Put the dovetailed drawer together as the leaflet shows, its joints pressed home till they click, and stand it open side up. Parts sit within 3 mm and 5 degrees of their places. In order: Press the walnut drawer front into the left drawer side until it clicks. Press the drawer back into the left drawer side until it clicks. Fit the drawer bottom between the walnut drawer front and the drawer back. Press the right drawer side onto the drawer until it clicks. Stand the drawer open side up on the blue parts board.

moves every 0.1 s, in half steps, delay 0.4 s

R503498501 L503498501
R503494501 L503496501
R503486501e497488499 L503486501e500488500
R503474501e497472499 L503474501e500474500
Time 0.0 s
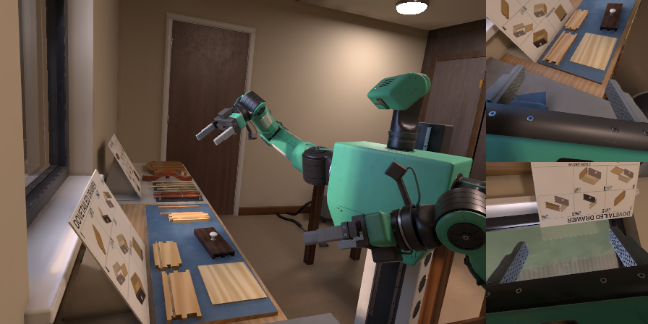C511 R472534502434559453556497417110e538533610 L541559380432548556573530562110e648591333

R503462501e497462499 L503462501e500464500
R504452499e494460499 L503454501e497458499
R503446501e491458497 L502448499e494454499
R503450501e493458497 L502450499e497456499
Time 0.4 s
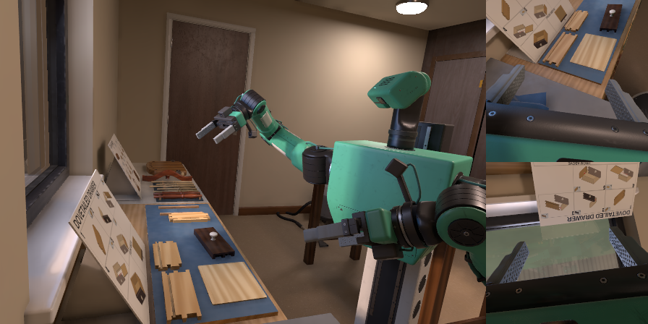C511 R472531502434559453556497417110e538530609 L540556380432548556573530562110e648588333

R503456501e497458499 L503456501e500458500
R503458501e499458498 L504458502e500460500
R503458501e497460499 L503458501e498462501
R503456501e497460499 L503456501e498460501
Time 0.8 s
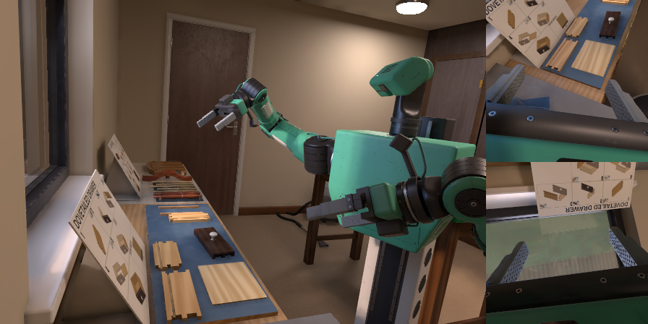C511 R472522502434559453556497418110e537523609 L540546380432548556573530562110e647580333

R503456501e497458499 L503458501e500458500
R503458501e499458498 L503458501e500460500
R504460499e497460499 L503458501e500462500
R504458499e497460499 L503458501e500460500
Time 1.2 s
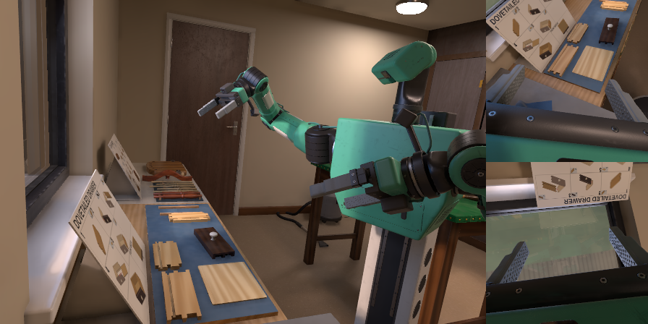C511 R472512502434559453556497418110e537514609 L540537380432548556573530562110e647571333

R503458501e497460499 L503460501e500460500
R503460501e499460498 L504462499e501464502
R503460501e497462499 L504462499e501464502
R503464501e500462500 L503462501e501464502
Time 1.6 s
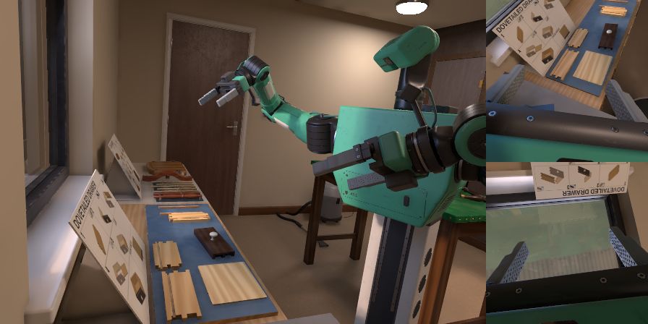C511 R472504502434559453556497417110e537505609 L540528380432548556573530562110e647562333

R503472501e504460502 L503470501e504468502
R503482501e503474501 L503484501e504480502
Re497492499
hold
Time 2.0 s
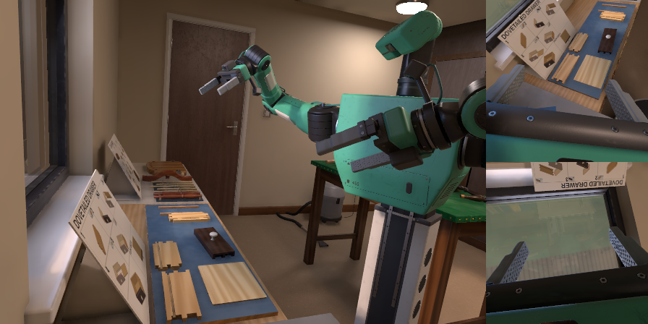C511 R472494502434559453556497418110e537494609 L541518380432548556573530562110e647551333

R503498501
hold
hold
B500500497
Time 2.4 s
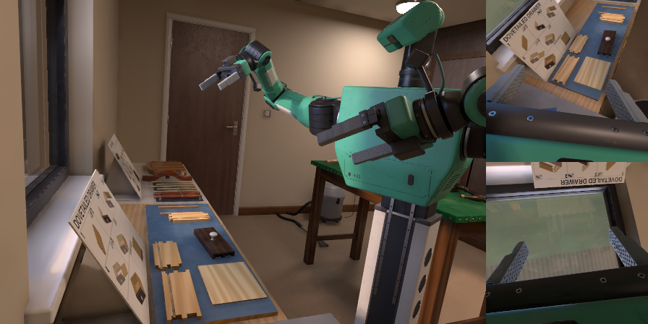C511 R472492502434559453556497417110e538491610 L541517380433548556573530562110e648548333

B498498486
B496496471
B494494457
B492492445
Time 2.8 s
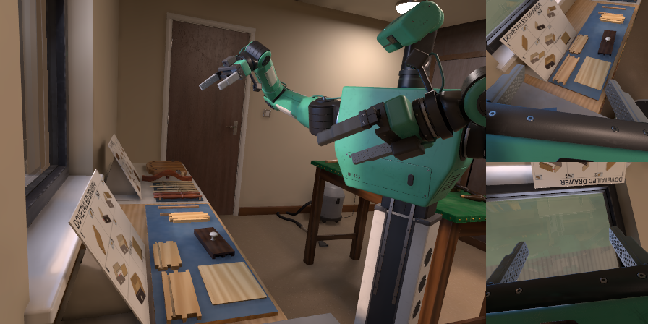C511 R472492502434559453556497417110e538491610 L540517380433548556573530561110e648548333

B490491437
B490491433
B490491433
B491492437
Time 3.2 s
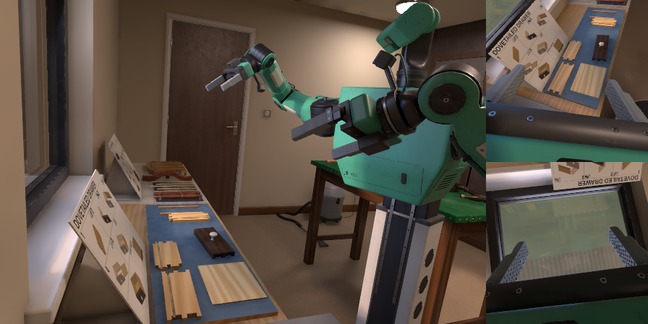C511 R475492520430559460547497412110e550491619 L531517392439547563579530554110e636548334

B492493446
B494494458
B496496473
B498498488
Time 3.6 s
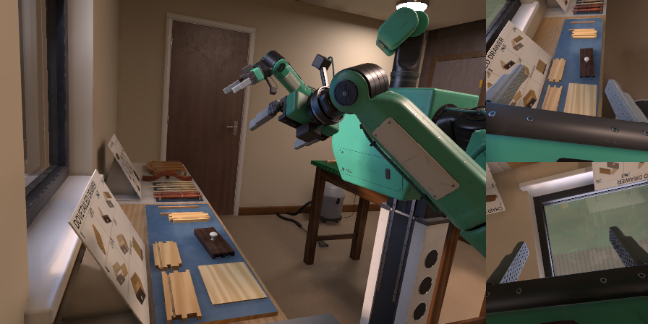C511 R489492560423559477527497404110e587491640 L514517423455548575589530534110e600548343

hold
hold
hold
hold
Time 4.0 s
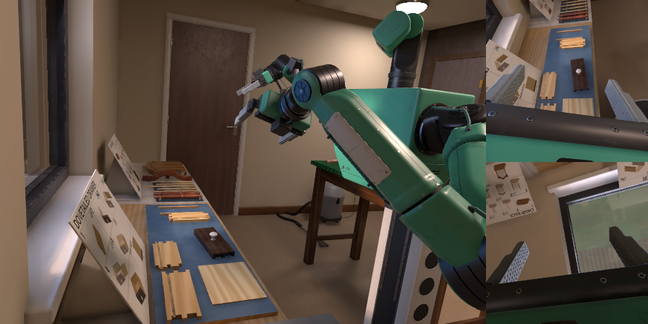C511 R497492574421559484518497402110e600491645 L510517436461548579592530527110e589548348

R500510493494502494484
R493528483485504488500
R485552469472508480500 L501500497
R480572458464512471500
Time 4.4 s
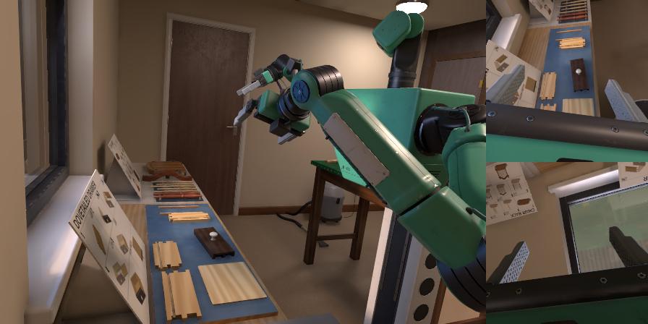C511 R497492574421559484518497402110e601491646 L509517435461548579592530527110e588548348

R478584455460514464500
R479588454460514461500
R481590453464512459500
R482592454467512457500
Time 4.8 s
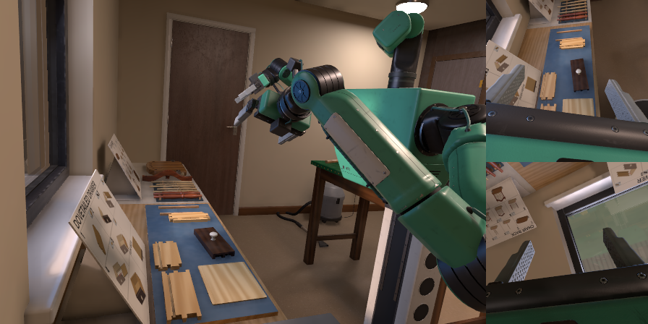C511 R493503568430567476510476403094e593491646 L509517435461548579592530527110e588548348

R483592456469514456500
R484592458471514457500
R486592461476512456500
R486590461479512457500
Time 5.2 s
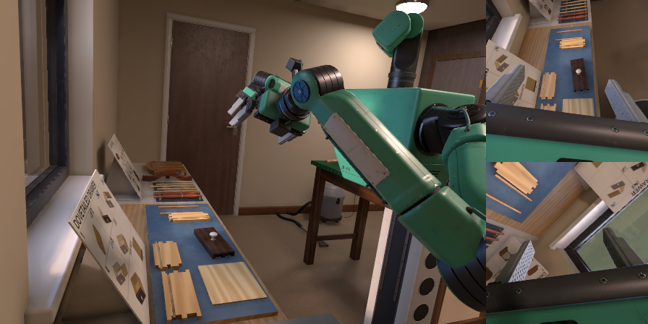C511 R488521559447576463491452413094e583492646 L509517435461548579592530527110e588548348

R486590461481512457500
R486592464483512456500
R487594466486512457500
R488592467490512459500
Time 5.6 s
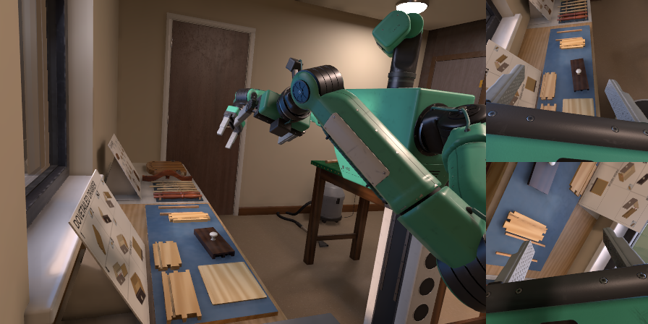C511 R484545549473582450461443428094e563501643 L509517435461548579592530527110e588548348

R489592469493512459500
R489592469494512461500e443558464
R488592467495512463500e445556460
R486590468497512463500
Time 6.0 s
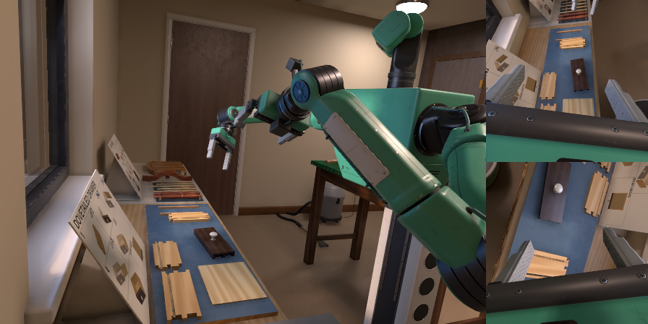C511 R480563542493582443439451438094e552509639 L509517435461548579592530527110e588548348

R490592471500512464500
R489592472501512466500
R490588473501512468500
R489582476503510472500e463552448
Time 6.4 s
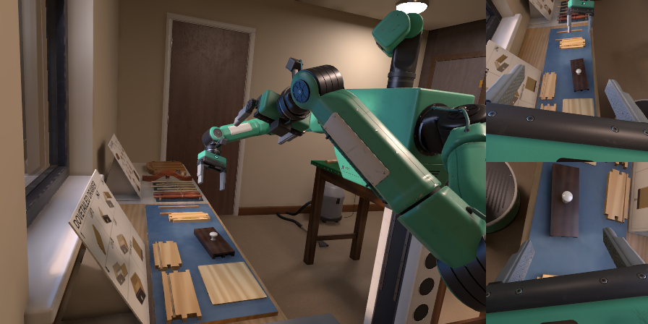C511 R477587534514577438420472447094e537526629 L509517435461548579592530527110e589548348

R493560483503508479500e470536458
R497534488501506487500
R498514494
hold
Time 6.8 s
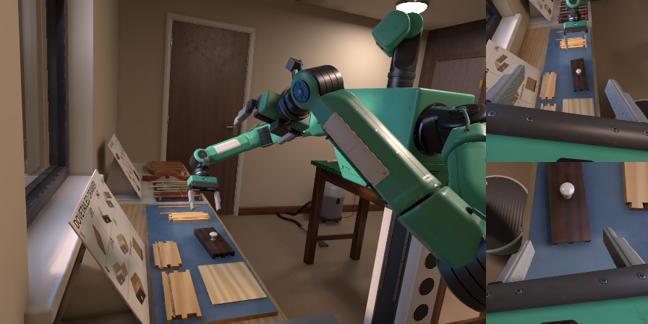C511 R474605529527573437412492454094e530536620 L509517435461548579592530527110e589548348

R503498501
hold
R502498499500500500500
hold
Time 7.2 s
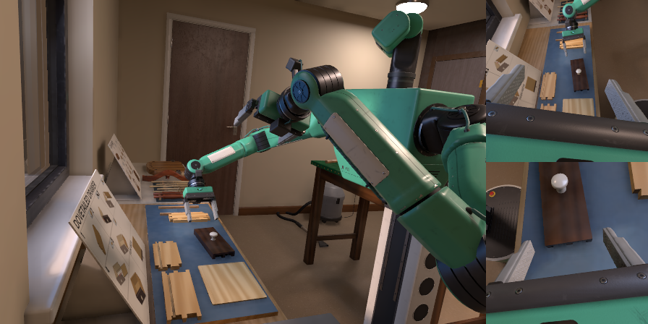C511 R473612527531571436410500457094e526542614 L509517435461548579592530527110e588548348

R506496494501500502500
R511492483504500502500
R521488462508500504500
R532484439513500506500
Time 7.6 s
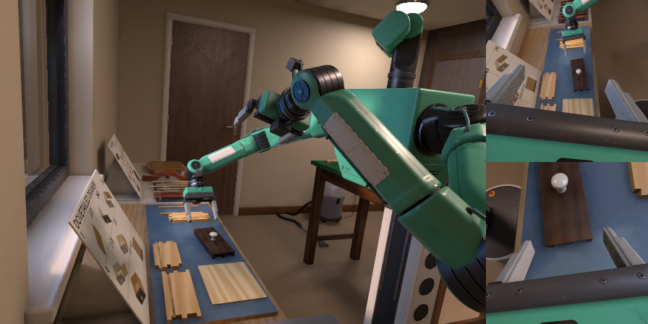C511 R473612527531571436410500457094e526542614 L509517435461548579592530527110e589548348

R537484425516500506500
R538488423514500507500
R533510433512500507500e474506467
R525536450508500504500
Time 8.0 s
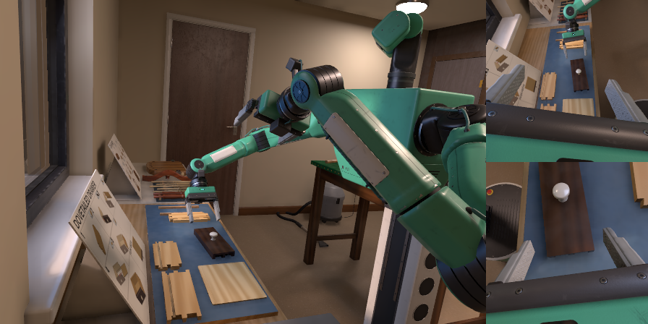C511 R476611521529574440410500457094e526541614 L509517435461548579592530527110e589548348

R518550469 L503498501
R512548485
R505534497
R503520501
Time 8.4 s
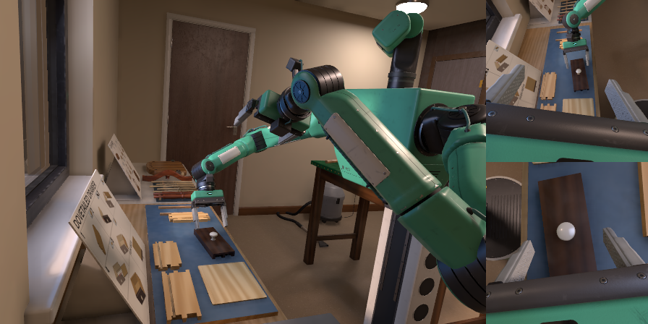C511 R483611506525581448410500457094e521542609 L509517435461548579592530527110e588548348

R502508499
hold
hold
R501498502
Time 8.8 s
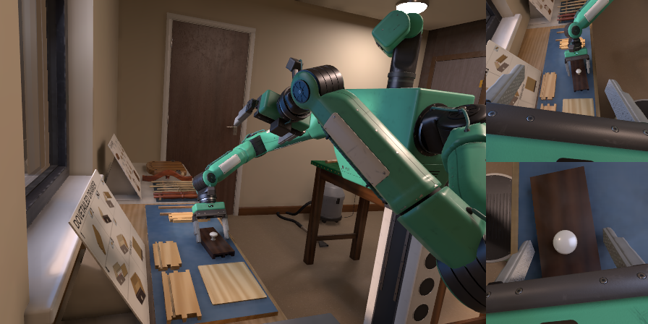C511 R485621503525582448410500457094e520547604 L509517435461548579592530527110e588548348

hold
hold
hold
R504496502
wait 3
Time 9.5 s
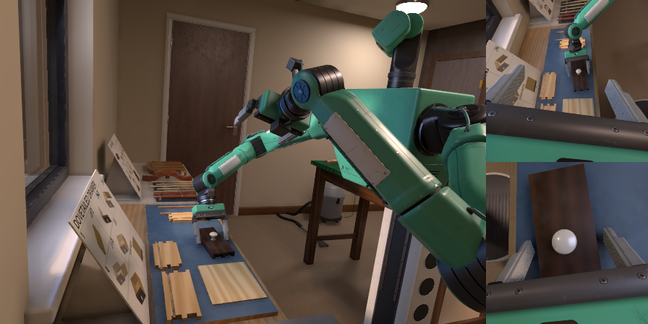C511 R485622502525582448410500457094e520547604 L509517435461548579592530527110e589548348

R502498499500500500460
R502498499500500500460
R503498501501500502460
R503498501501500502490
R503498501500500500490
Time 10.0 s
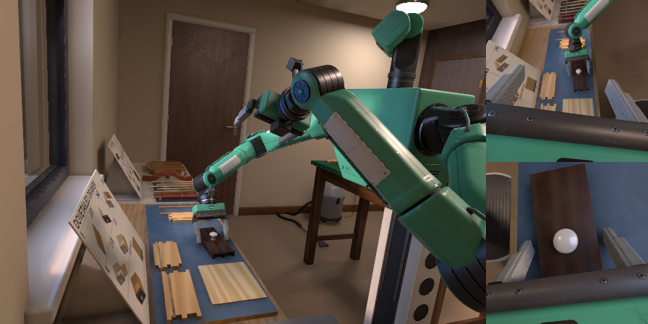C511 R485621503525582448410500457093e520547604 L509517435461548579592530527110e589548348

R503498501500500500490
R502498499
hold
hold
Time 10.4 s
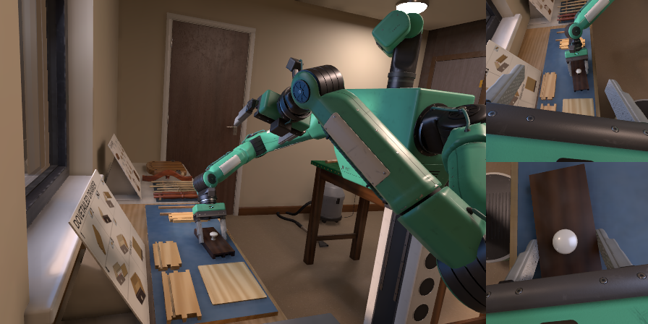C511 R485621503525582448410500457075e520547604 L509517435461548579592530527110e589548348

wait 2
R502486499
R500470500 L501500502
R498448501501504497500 L496510505498500501500
R494430499502512492500 L487526513498500504500
R485428495506530480500e488472503 L473548525494502506500
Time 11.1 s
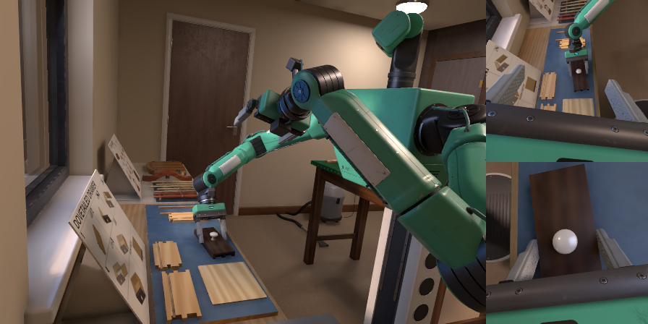C511 R485621502525582448410500457075e520547605 L509517435461548579592530527110e589548348

R475434495509550466500e486476497 L461566535493504507500
R468442492511562455500e486480493 L454578540492504510500
R464446493512568449500 L454582542492502510500
R463452491513570446500 L454582542492502510500
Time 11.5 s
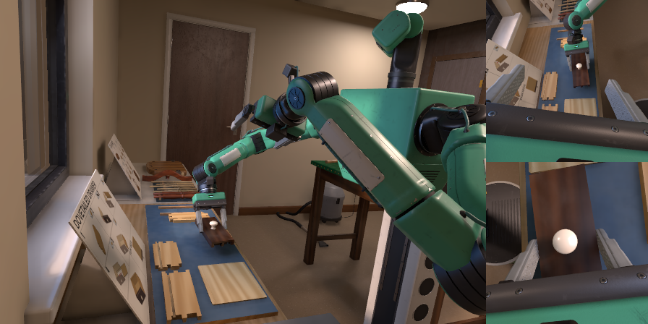C511 R484609502525581448407505464075e520543606 L507521437461548578591532526110e588550349

R463456491514570445500 L454582542490504511500
R463460491514570445500 L453582541489504509500
R463464491513568444500e483484485 L453582541491502508500
R466472491512568442500 L453582541492502510500
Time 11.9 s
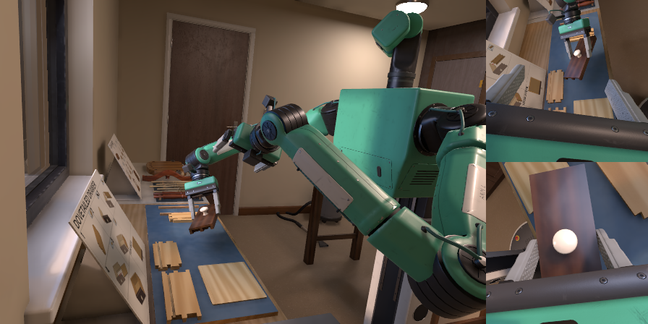C511 R476597501526577442409540512075e517538606 L496539446460550577589539521110e584557356

R463474491514566441500 L453582541490504511500
R463478491514564438500 L453582541489504509500
R463484491514564438500 L451582542491502508500
R463490491514562438500e480492473 L453582541492502510500
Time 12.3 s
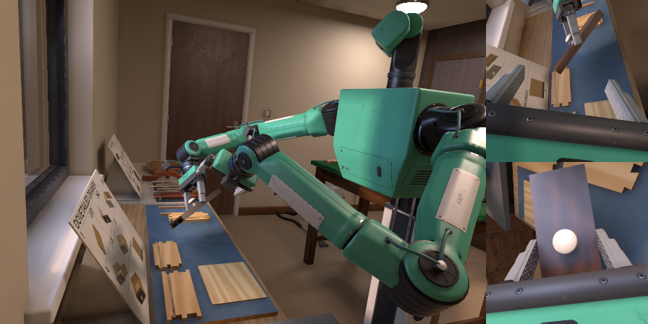C511 R466589499526572435461569561075e513535603 L483560456458553574587548515110e578566368

R464492493513562436500 L453582541490504511500
R466498491515560435500 L454578540489504509500
R465504490514558434500 L458570537491502508500
R465508490514556434500 L469552525494500506500
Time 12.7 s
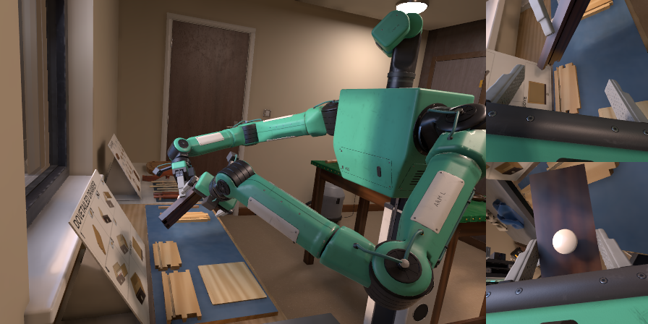C511 R457586497527566430528564572075e510533598 L472579466457555572583554509110e572571379

R468512492513552436500 L480532513498500504500
R477520494510540453500e486506468 L493514504
R485528495506528470500 L500502500498500501500
R495524496503514483500
